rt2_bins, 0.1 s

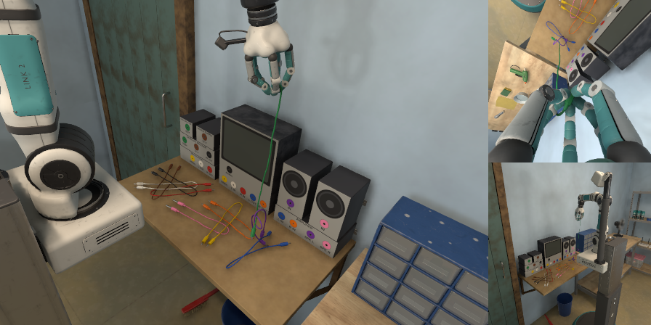R 483 -191 595, 24 -11 -97, 92 -30 26, 9, tips 0 -11 146, 17 -5 144, 7 10 146, -7 12 146, -13 -4 145. Base. Camera -96 -623 853, 63 55 -55, 69 -72 7

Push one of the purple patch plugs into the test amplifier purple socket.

0 129 121 129 128 128 128 237 128 128 128 128 128 128 128 128 128 128 128 128 128 128 128 128 128 128
